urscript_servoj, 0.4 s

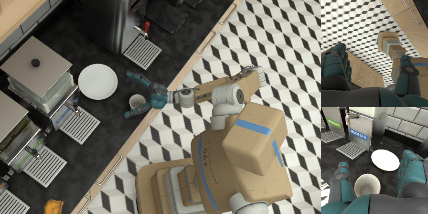R joints -50 31 137 -33 -30 145, 317 -438 136, 88 -30 -36, -26 -95 16, 156, tips 0 -96 181, 43 93 184, 14 93 184, -14 93 184, -43 93 184. L joints 24 143 119 -33 88 -66, 280 339 524, 0 0 -100, 0 -100 0, 156, tips 0 97 180, 43 -93 183, 14 -93 183, -14 -93 183, -43 -93 183. Torso joints 653. Camera 557 194 1769, -21 -32 -93, -97 18 16
servoj([-0.8689, 0.5478, 2.3955, -0.5687, -0.5316, 2.5354]) # right
rq_move(0) # right
set_thumb([0.000, -0.096, 0.181]) # right
set_index([0.043, 0.093, 0.184]) # right
set_middle([0.014, 0.093, 0.184]) # right
set_ring([-0.014, 0.093, 0.184]) # right
set_little([-0.043, 0.093, 0.184]) # right
servoj([0.4192, 2.4917, 2.0851, -0.5695, 1.5414, -1.1487]) # left
rq_move(0) # left
set_thumb([0.000, 0.097, 0.180]) # left
set_index([0.043, -0.093, 0.183]) # left
set_middle([0.014, -0.093, 0.183]) # left
set_ring([-0.014, -0.093, 0.183]) # left
set_little([-0.043, -0.093, 0.183]) # left
set_torso([0.653])

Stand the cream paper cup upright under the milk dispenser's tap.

servoj([-0.9266, 0.5204, 2.4055, -0.4913, -0.4902, 2.5926]) # right
servoj([0.4202, 2.4902, 2.0856, -0.5701, 1.5419, -1.1477]) # left
